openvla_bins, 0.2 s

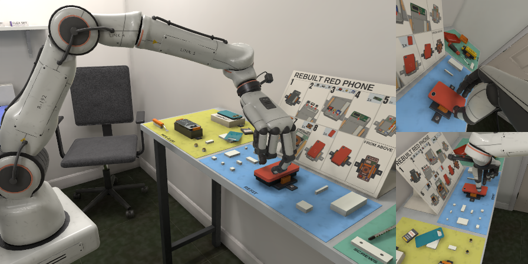R 198 82 814, -1 94 34, 55 29 -78, 35, tips 22 37 177, 34 93 178, 9 94 178, -14 57 94, -30 55 85. Camera 433, -2 -93 -35

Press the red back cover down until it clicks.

132 126 130 128 128 128 51 128 127 128 128 126 128 128 128 128 128 128 128 128 128 128
